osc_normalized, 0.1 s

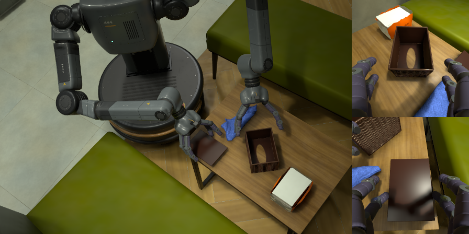R 556 277 514, 42 42 -81, 70 -72 -1, 134, tips 22 -80 176, 22 74 177, -22 61 176, -22 -61 176. L 538 507 571, 70 3 -71, 3 -100 -1, 151, tips 22 87 176, 22 -87 176, -22 -87 175, -22 88 176. Camera 1348 350 2077, -52 -10 -85, 5 99 -15

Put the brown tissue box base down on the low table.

[0.000, 0.000, 0.000, 0.000, 0.000, 0.000, -0.78, 0.000, 0.000, 0.000, 0.000, 0.000, 0.000, 0.000, 0.000, 0.000, 0.000, 0.000, 0.000, -0.037, -0.003, 0.072, 0.000, 0.000, 0.000, -1.00, 0.000, 0.000, 0.000, 0.000, 0.000, 0.000, 0.000, 0.000, 0.000, 0.000, 0.000, 0.000]
